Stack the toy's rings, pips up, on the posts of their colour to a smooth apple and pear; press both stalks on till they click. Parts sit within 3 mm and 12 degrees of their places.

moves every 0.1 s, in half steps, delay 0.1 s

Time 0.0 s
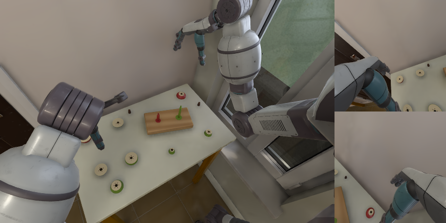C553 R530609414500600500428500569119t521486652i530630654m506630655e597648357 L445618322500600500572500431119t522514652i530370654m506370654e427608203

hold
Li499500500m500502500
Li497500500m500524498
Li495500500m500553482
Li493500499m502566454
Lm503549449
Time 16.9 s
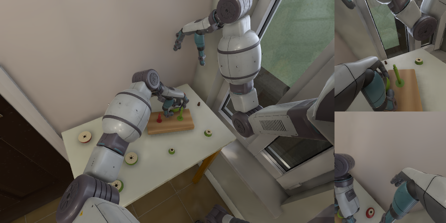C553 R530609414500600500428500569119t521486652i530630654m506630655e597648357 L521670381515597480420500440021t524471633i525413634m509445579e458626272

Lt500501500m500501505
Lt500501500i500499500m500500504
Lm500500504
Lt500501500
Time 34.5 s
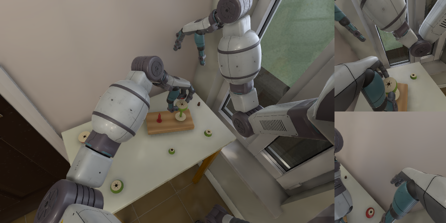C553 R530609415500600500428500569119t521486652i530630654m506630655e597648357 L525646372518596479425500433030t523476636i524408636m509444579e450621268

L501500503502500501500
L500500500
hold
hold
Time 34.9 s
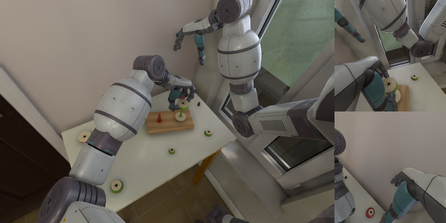C553 R530609414500600500428500569119t521486652i530630654m506630655e597648357 L526646373518596480425500434030t523476636i524408636m509444579e451621269

hold
L500504500500498500500
L500506500500496500500
L500512500
L500514500500498500500
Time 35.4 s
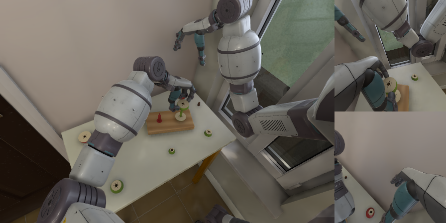C553 R530609414500600500428500569119t521486652i530630654m506630655e597648357 L526647373519596480426500432030t523476636i524408636m509444579e451622268

L500518500
L500520500
L500524500
L500528500
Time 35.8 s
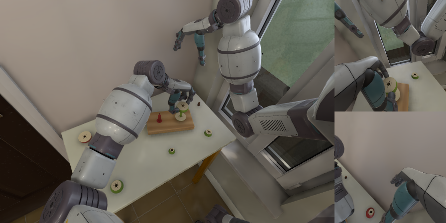C553 R530609414500600500428500569119t521486652i530630654m506630655e597648357 L526651373519596480427500432030t523476636i524408636m509444579e452623267

L500540500e504508493
L500550500
L500550500
L500544500
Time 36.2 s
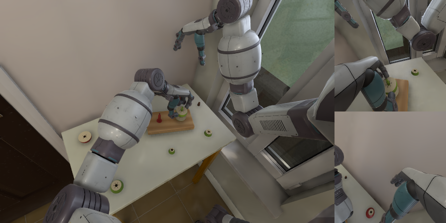C553 R530609414500600500428500569119t521486652i530630654m506630655e597648357 L525660373519596480427500432030t523476636i524408636m509444579e453625266

L500530500
L500520500t501496499i500503499
Lt500499500i500501500
Lt500500501i500500501
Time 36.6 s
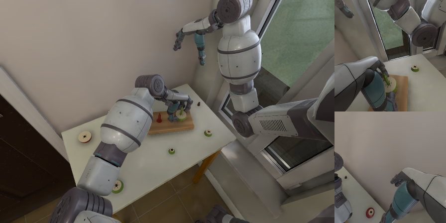C553 R530609414500600500428500569119t521486652i530630654m506630655e597648357 L526666373519596480427500432030t524476636i524408636m509444579e455628264

Lt499501502i500500502
Lt499501502i500499502
Lt498501502i499499503
Lt498502504i499498504
hold
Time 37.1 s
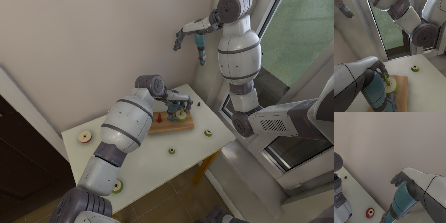C553 R530609414500600500428500569119t521486652i530630654m506630655e597648357 L526666373519596480427500432032t523478638i524406639m509444579e455628264

Lt501501502
L500494500t501500500m500501506
L500490500t501500499i500499500m500502509
Lm500502509
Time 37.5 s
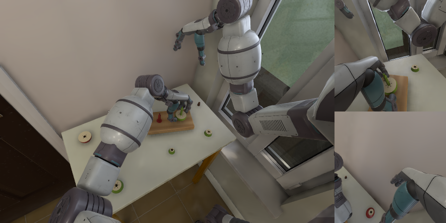C553 R530609414500600500428500569119t521486652i530630654m506630655e597648357 L526666373519596480427500432035t522480641i523404642m509444580e455628264

Lm500500507
Lt500501500m500500505
hold
hold
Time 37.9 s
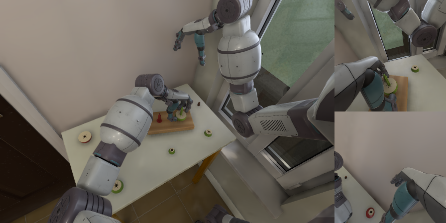C553 R530609414500600500428500569119t521486652i530630654m506630655e597648357 L525665373519596480427500432035t523480641i523404642m509446591e454628264

L500498500
L500494500t501499497i501501497m500499501
L499484502t501496495i501502497
L499472502t500497499i500503499m500500499
L500458500t500500499i500501498m499500500
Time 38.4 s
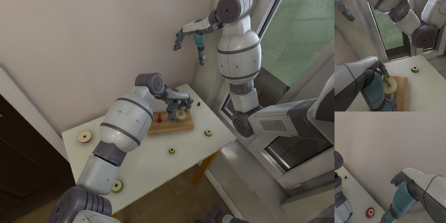C553 R530609414500600500428500569119t521486652i530630654m506630655e597648357 L525663373519596480427500432033t523479638i524405640m509445593e454627265

L501450498t500500499i499500500
L497446496499498502500t500498500i500502499m500500499
L494446494t501500499i501500498m500500501
L486456484498494499500t501500500i500500499
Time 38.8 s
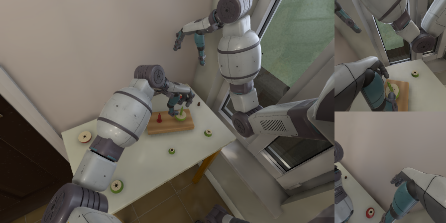C553 R530609414500600500428500569119t521486652i530630654m506630655e597648357 L525654373519596480427500432031t523478637i524406639m508446593e452624266

L478470473498490499500t501498499i500502500m500500499
L468482458498486499500t500500498i500501498m501500500
L457490448498484499500t499500500i500501499
L449498439498482499500t500498500i500502499m500500498e463500417
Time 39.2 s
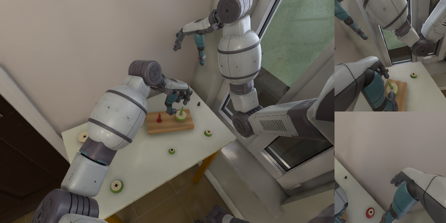C553 R530609415500600500428500569119t521486652i530630654m506630655e597648357 L521645367520596481432499427029t524476636i524408638m508446592e447623260

L447500433498480499500t500500498i500499499m499500500
L445502432497478501500t500499499i500500499
L445502432497478501500t500498499i500502499m500500498
L447500433497478501500t500501499i500499499m500500501
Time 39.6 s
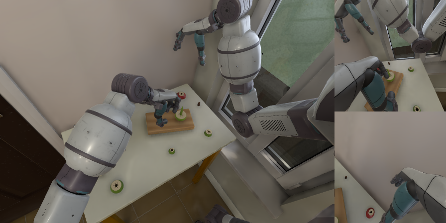C553 R530609414500600500428500569119t521486652i530630654m506630655e597648357 L509645354523596484444499417028t524476635i524408636m508446592e440623241

L447500433497478501500
L445500432497478501500m500500502
L445500432498478499500
L445504432498478499500
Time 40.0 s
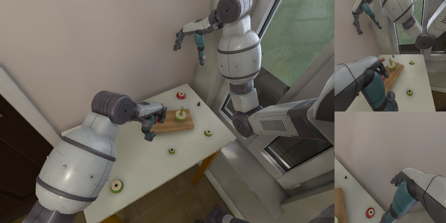C553 R530609414500600500428500569119t521486652i530630654m506630655e597648357 L499645341524596486457498410029t524476634i524408635m508446593e435621220

L445508432499478502500
L447516433499478502500
L448526432497478501500
L445540432497480501500
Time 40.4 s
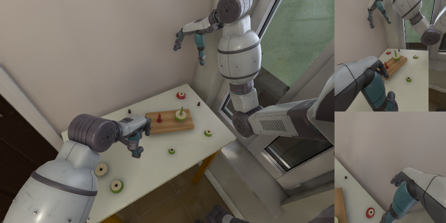C553 R530609414500600500428500569119t521486652i530630654m506630655e597648357 L486647325526596491475497403029t524476634i524407635m508446593e434616197

L445554432497480501500
L445564432497478501500
L447568433497478501500
L451566438500480500500e514462422
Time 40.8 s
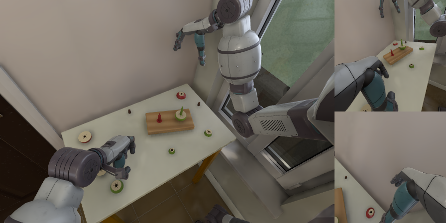C553 R530609414500600500428500569119t521486652i530630654m506630655e597648357 L474658310527596493491496400029t524476634i524407635m508446593e436610175

L457560445500482500500
L468546458499486502500
L477532470499490502500
L486518484499494502500
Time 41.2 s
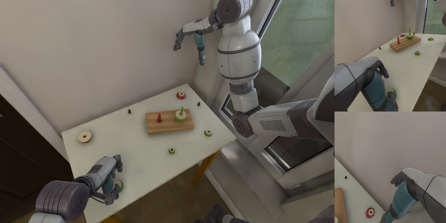C553 R530609414500600500428500569119t521486652i530630654m506630655e597648357 L466669299528596497504495400029t524476634i524407635m508446593e439603161

L493508492
hold
L500502500
hold
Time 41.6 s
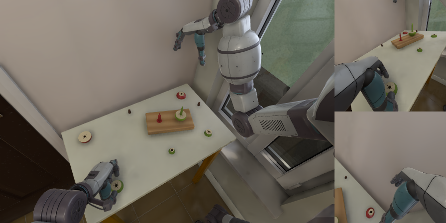C553 R530609414500600500428500569119t521486652i530630654m506630655e597648357 L463673296528596497507495400029t524476634i524407635m508446593e440601159

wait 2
L500502500
L500506500
L503514499
L503520499
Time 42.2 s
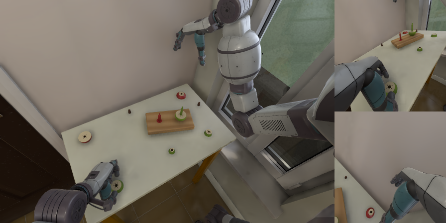C553 R530609414500600500428500569119t521486652i530630654m506630655e597648357 L463674296527596497507495400029t524476634i524407635m508446593e440602159

L501524498
L500524500
L500516500
L500508500
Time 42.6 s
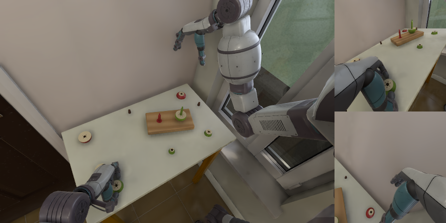C553 R530609414500600500428500569119t521486652i530630654m506630655e597648357 L463678296528596497507495400029t524476634i524407635m508446593e441604159

hold
Li500500501
Lt501499500i500502501
Lt500495500i500505501
hold
Lt500496500i500504501
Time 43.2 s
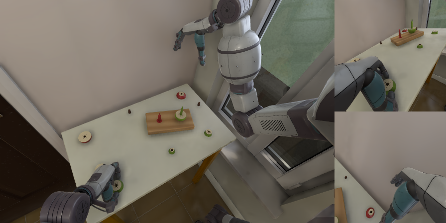C553 R530609414500600500428500569119t521486652i530630654m506630655e597648357 L463679296527596498507495400028t524476634i525408634m508446593e442604159

Lt500497499i500503500
Lt501490497i501509497m500500497
Lt502483494i503516494m500501496
Lt502481493i503518493
Lt501480493i503519493m500500496
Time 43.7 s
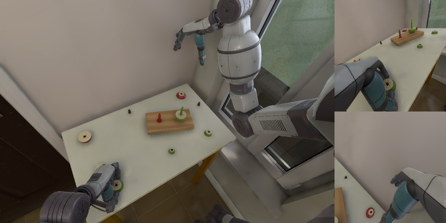C553 R530609414500600500428500569119t521486652i530630654m506630655e597648357 L463679296527596498507495400025t524474634i525410635m508446590e442604159

Lm501500496
Lm501500496
Lm500500496
hold
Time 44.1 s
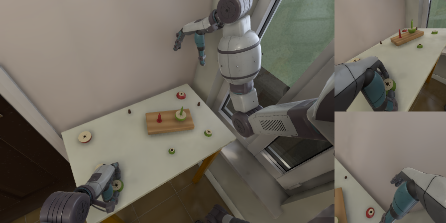C553 R530609414500600500428500569119t521486652i530630654m506630655e597648357 L463679296527596498507495400025t524474634i525410635m509446586e442604159

Lm500500496
L501502498
L501498498m500499497
L504488502
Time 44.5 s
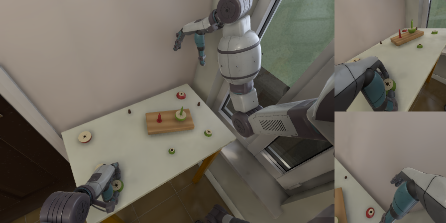C553 R530609414500600500428500569119t521486652i530630654m506630655e597648357 L463679296527596497507495400025t524474634i525411635m509446581e441604159

L507476508500502500500
L514460521500508500500m500499499
L525450534498512499500
L538442547498518499500
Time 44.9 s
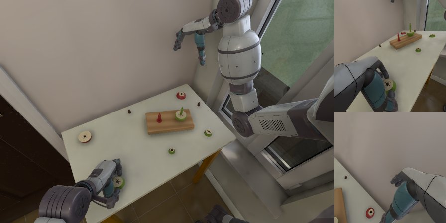C553 R530609414500600500428500569119t521486652i530630654m506630655e597648357 L466672299527596496504495400025t524474634i525411635m509445579e440604161

L548440559500522500500
L554438569500524500500
L559438572501526498500
L559440572501528498500
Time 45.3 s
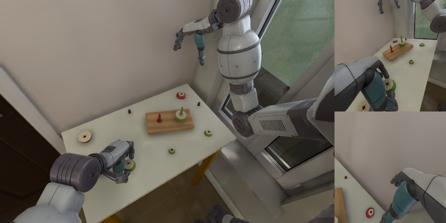C553 R530609414500600500428500569119t521486652i530630654m506630655e597648357 L475661310526596492490495401026t524474634i525411635m509444579e437611176

L558446574500528500500
L558458574498526499500e488522620
L559470572498526499500e494518619
L559482572501526498500e503518615
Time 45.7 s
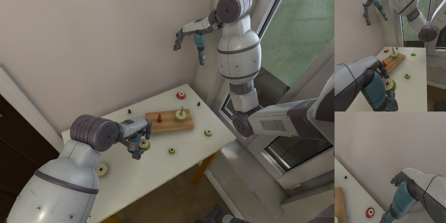C553 R530609414500600501428500569119t521486652i530630654m506630655e597648357 L489649327524596486467494406026t524474634i525411635m509444579e434617201

L561492573501526498500
L559496572500526500500
L559498572502526501500
L559500572502526501500
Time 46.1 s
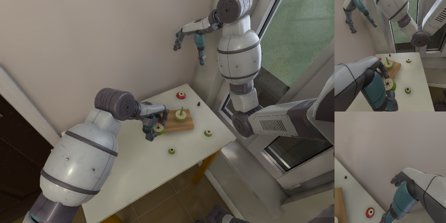C553 R530609414500600500428500569119t521486652i530630654m506630655e597648357 L500647341522596482451494413026t524474634i525411635m509444579e435621226

L559500572500526500500
L559500572501526498500
L559500572501526498500
L557500568502524501500
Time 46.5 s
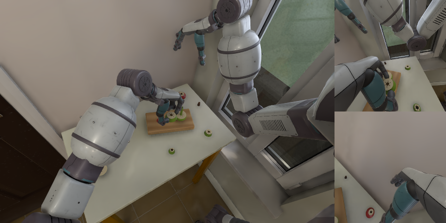C553 R530609414500600500428500569119t521486652i530630654m506630655e597648357 L513647356518596478434495425026t524474634i525411635m509444579e442622250

L551498561502522501500
L540500548502518501500
L530500534502512501500
L517498520501508498500
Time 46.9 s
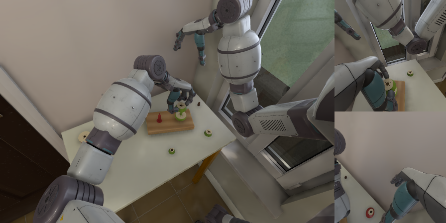C553 R530609415500600500428500569119t521486652i530630654m506630655e597648357 L524647370513596475423494437026t524474634i525411635m509444579e449620269

L507500508
L501500503
hold
hold
hold
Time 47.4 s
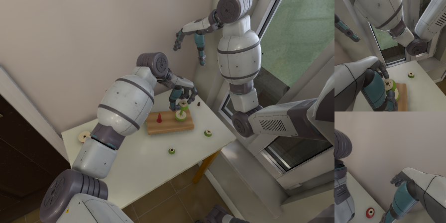C553 R530609414500600500428500569119t521486652i530630654m506630655e597648357 L526647372513596475420495440026t524474634i525411635m509444579e452620273

hold
L500502500
L499506502500502500500
L499510502
L499512502
L500516500
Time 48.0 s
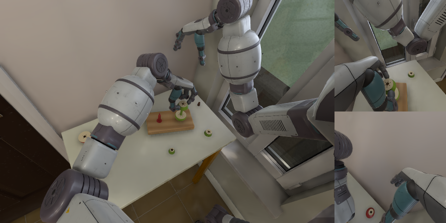C553 R530609414500600500428500569119t521486652i530630654m506630655e597648357 L526648373513596475420495440026t524474634i525411635m509444579e452620273

L500518500
L501520498
L500520500
L500530500
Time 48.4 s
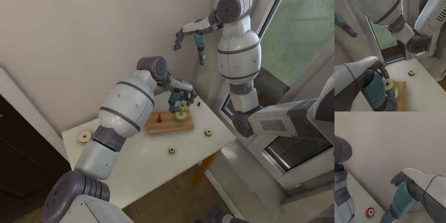C553 R530609414500600500428500569119t521486652i530630654m506630655e597648357 L526652373513596475420495440026t524474634i525411635m509444579e453621272

L500538500t500482494i503518493
L500540500t500484495i503516494
L500534500t500485495i502515495
L500526500t500486495i502514495
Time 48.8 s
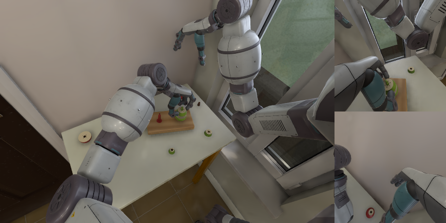C553 R530609414500600500428500569119t521486652i530630654m506630655e597648357 L526658373513596475420495440026t524474634i525411635m509444579e454624271

L500518500t500490497i501510497
Lt500496499i501504499
L500502500t500501500i501500500
Li500499500
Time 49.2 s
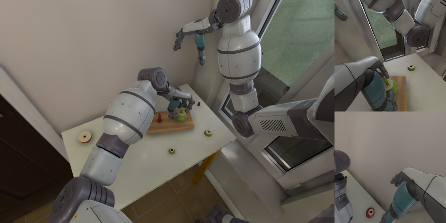C553 R530609414500600500428500569119t521486652i530630654m506630655e597648357 L526663373513596475420495440026t523474634i525411635m509444579e455625270

Lt500502500
Li499498500
Lt500503500i499497500
Lt500502500i500497500
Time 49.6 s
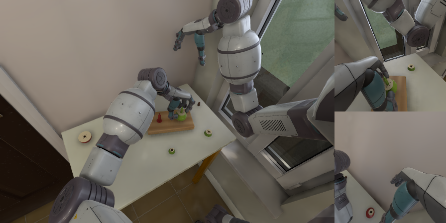C553 R530609414500600500428500569119t521486652i530630654m506630655e597648357 L526663373513596475420495440027t523475634i525410635m509444579e455625270

Lm500501505
Lt501500499m500500507
Lm500500507
Lm500500507
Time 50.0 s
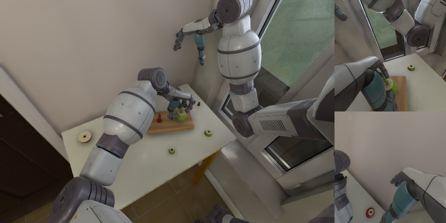C553 R530609414500600500428500569119t521486652i530630654m506630655e597648357 L526663373513596475420495440030t524477634i525407635m509445583e455625270

Lm500501506
Lm500501505
Lm500500503
L500498500
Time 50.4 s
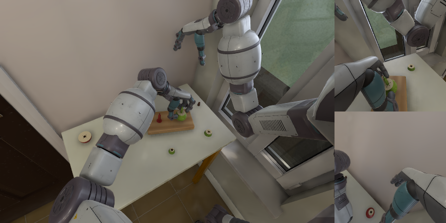C553 R530609414500600500428500569119t521486652i530630654m506630655e597648357 L526663373513596475420495440030t524477633i525407635m509446591e455625270

L500496500m500500501
L500492500i500501500
L500480500t500497500i500503499m500500499e490486506
L500468500t500499500i500501500m500500501e487482507
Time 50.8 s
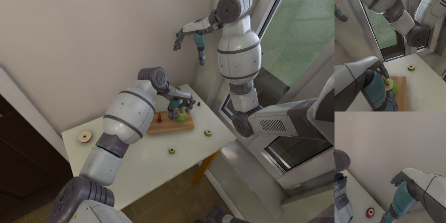C553 R530609414500600500428500569119t521486652i530630654m506630655e597648357 L526662373513596475420495440030t524477633i525407635m509446593e455625270

L503464499e492486507
L510468494500498500500m500500501
L524474490500494500500
L536488483500490500500
